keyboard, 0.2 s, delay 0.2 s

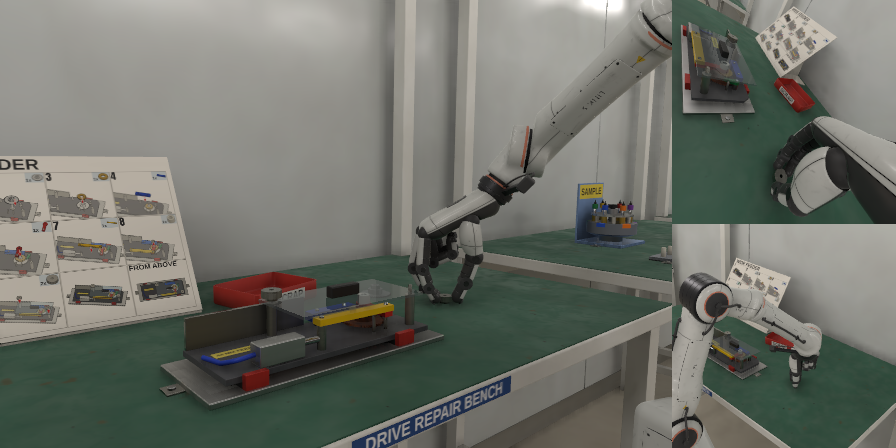R 202 238 968, 0 100 -1, -98 0 20, 18, tips 21 47 176, 34 86 178, 8 86 177, -14 61 79, -31 59 72. Camera 259, 0 12 99, 100 0 0

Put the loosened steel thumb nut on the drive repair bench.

> thumb -2 -10 2 index 1 6 1 middle 0 5 1
